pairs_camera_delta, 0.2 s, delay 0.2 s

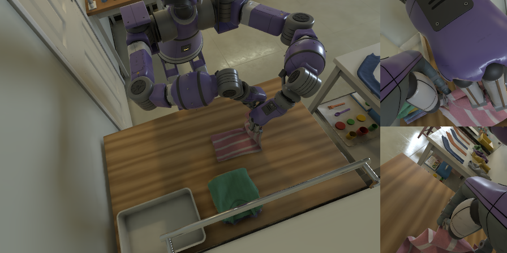R 235 -75 812, 13 53 84, 94 -33 6, 0, tips 10 52 118, 18 51 123, 3 58 126, -13 51 122. L 248 -5 771, 12 49 86, 93 -36 8, 0, tips 11 -46 122, 21 -56 126, 2 -55 126, -13 -48 122. Base. Camera 872, -11 -49 -86

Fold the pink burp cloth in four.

R: position x=+26 y=-6 z=+7 rotation rx=-0.1 ry=+0.1 rz=+0.0 thumb thumb_x=+9 thumb_y=+16 thumb_z=-9 index index_x=+1 index_y=-13 index_z=-6 middle middle_x=+1 middle_y=-11 middle_z=-5 ring ring_x=+0 ring_y=+0 ring_z=+0 | L: position x=+26 y=-6 z=+6 rotation rx=+0.1 ry=+0.0 rz=+0.0 thumb thumb_x=+8 thumb_y=-25 thumb_z=-14 index index_x=-1 index_y=+21 index_z=-10 middle middle_x=+2 middle_y=+11 middle_z=-6 ring ring_x=+0 ring_y=+0 ring_z=+0 | base forward=+0 left=+0 turn_left=+0.0
